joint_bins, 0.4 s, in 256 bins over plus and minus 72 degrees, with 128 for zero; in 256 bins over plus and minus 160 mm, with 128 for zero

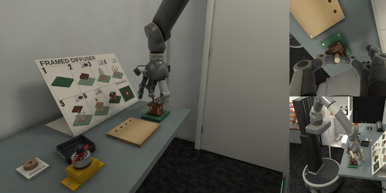R joints 41 42 20 95 -32 51 -7, 596 -261 72, 4 -1 -100, 94 -33 4, 11, tips 0 -20 157, 30 95 176, 0 14 159, -30 94 177. Torso joints 764. Camera 179 242 306, 66 -68 -31, -73 -69 -2

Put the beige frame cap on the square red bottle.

111 126 106 128 145 127 201 0 128 128 128 128 128 128 128 128 128 128 128 128 128
